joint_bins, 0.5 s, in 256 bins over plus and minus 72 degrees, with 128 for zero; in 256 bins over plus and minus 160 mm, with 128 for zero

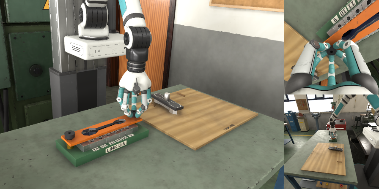R joints 17 34 108 0 38 166, 547 -148 75, 0 0 -100, -100 6 0, 23, tips 0 -20 145, 19 -6 145, 11 16 145, -12 15 145, -19 -6 146. Torso joints 742. Base. Camera 1150 -684 457, -68 64 -36, 67 74 6

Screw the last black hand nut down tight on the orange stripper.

128 128 128 128 128 128 39 128 121 131 139 125 133 133 134 131 123 135 132 115 127 135 128 128 128 128
